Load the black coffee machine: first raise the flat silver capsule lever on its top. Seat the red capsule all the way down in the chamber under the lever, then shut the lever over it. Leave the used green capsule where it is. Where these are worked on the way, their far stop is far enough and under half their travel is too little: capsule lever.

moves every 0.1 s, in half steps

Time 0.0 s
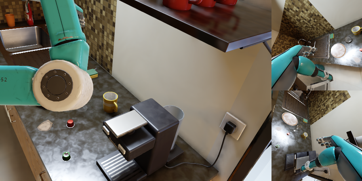C535 R465553379500600500513500599063t510492581i514569582m503570583r492570580l481569568e476556327 L402551432500600500487500401063t510508581i514431582m503430583r492430580l481431568e358541390

R497498497 L496500496
hold
R496500496r500493501l500499501
Ri501500500m501500500r500472496l501484505
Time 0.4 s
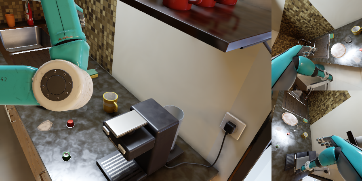C535 R465554379500600500513500599063t510492581i514569582m503570583r492569581l481568568e476556327 L402551432500600500487500401063t510508581i514431582m503430583r492430580l481431568e358541390

Ri502500500r501461481l504464497
Rm501500500r502466465l505459479
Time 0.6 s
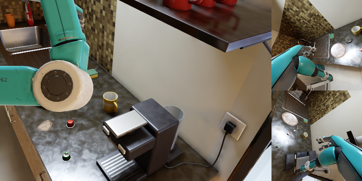C535 R465554379500600500513500599063t510492581i515569582m503570583r492543576l483551572e476556327 L402551432500600500487500401063t510508581i514431582m503430583r492430580l481431568e358541390

Rm501500500r501484468l503474470
Rr501496482l501492476
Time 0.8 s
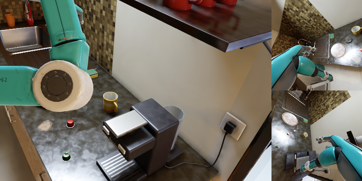C535 R465554379500600500513500599063t510492581i516569582m504570583r493526550l486525552e476556327 L402551432500600500487500401063t510508581i514431582m503430583r492430580l481431568e358541390

Rl500501488
Rt500501500i500499500m500499500r500500498
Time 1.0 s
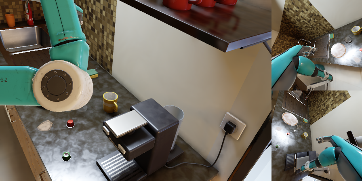C535 R465554379500600500513500599063t510492581i516569582m504570583r493526544l486525542e476556327 L402551432500600500487500401063t510508581i514431582m503430583r492430580l481431568e358541390

R502498496504502499500t500507501i500493501m500489500
R509498495513502496500t500507501
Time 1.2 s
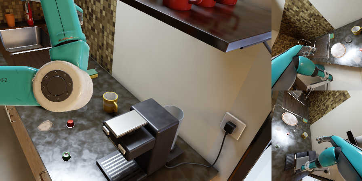C535 R465554379500600501514499599063t510494582i516567583m504567583r493526544l486526540e476557327 L402551432500600500487500401063t510508581i514431582m503430583r492430580l481431568e358541390

R516498494520504495500t500507500i500494500m500495500
R522500491526508493500t500505500i500496500m500497500
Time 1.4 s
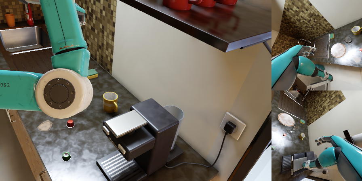C535 R467553379502600508515492599052t510499582i516562583m504560583r493527543l486526540e476561328 L402551432500600500487500401063t510508581i514431582m503430583r492430580l481431568e358541390

R526500490530508492500t500504500i500496500
R527498491531508493500t500507500m500495499l500500499
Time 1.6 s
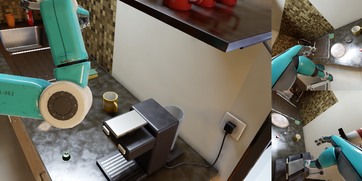C535 R470554378505598519518481597048t510502582i516560583m504559583r493527543l486526540e476567329 L402551432500600500487500401063t510508581i514431582m503430583r492430580l481431568e358541390

R529498493531508493500t501518499i499492500m500490499r500500498l500500498e491552505
R529500493533510492500t500507500i500497500m500497500r501500500l500500499e489550499
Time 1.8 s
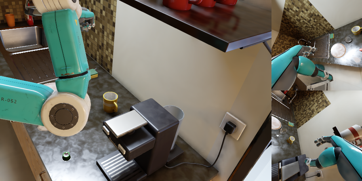C535 R474553378508595530520469593038t510508582i516557583m504555582r493527543l486526539e475573330 L402551432500600500487500401063t510508581i514431582m503430583r492430580l481431568e358541390

R527500491533510492500t500495500i500501500m500503501r500500501l500500501
R529498490533508492500l500500501
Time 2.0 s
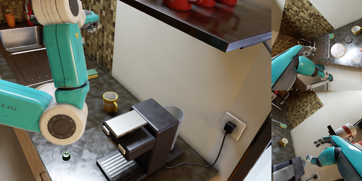C535 R477553378513590541522457588034t510511582i516556583m504555583r494526543l486526539e474578330 L402551432500600500487500401063t510508581i514431582m503430583r492430580l481431568e358541390

R529498493533508492500m500504500
R530500494533508492500
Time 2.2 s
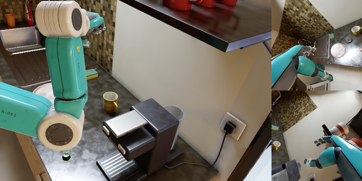C535 R481553377517584551523446581043t510505582i516558583m504558583r493526544l485526539e472583331 L402551432500600500487500401063t510508581i514431582m503430583r492430580l481431568e358541390

R527502494530510492500
R526502496529510493500
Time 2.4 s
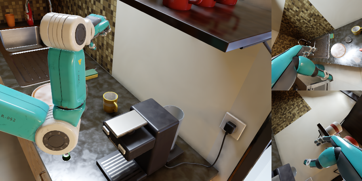C535 R485553377521577560524437574045t510504582i516558583m504559583r493526544l485526539e469588332 L402551432500600500487500401063t510508581i514431582m503430583r492430580l481431568e358541390

R521500497524508494500
R516500499520504495500
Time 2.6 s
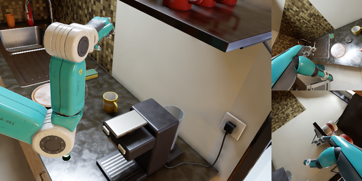C535 R487553377525571566524430567045t510504582i516558583m504559583r493526544l485526539e467592333 L402551432500600500487500401063t510508581i514431582m503430583r492430580l481431568e358541390

R507500499513502496500
hold
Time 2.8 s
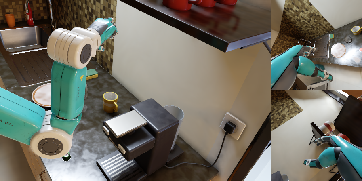C535 R489553378526567569524426563045t510504582i516558583m504559583r493526544l485526539e465594334 L402551432500600500487500401063t510508581i514431582m503430583r492430580l481431568e358541390

hold
R496498498
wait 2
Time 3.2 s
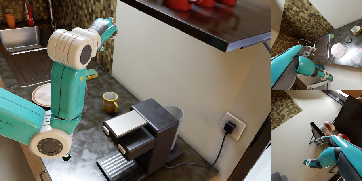C535 R489553378527567569524426563045t510504582i516558583m504559583r493526544l485526539e465594334 L402551432500600500487500401063t510508581i514431582m503430583r492430580l481431568e358541390

R497502497 L496504496
R497510497e501512499 L496512496e507518502
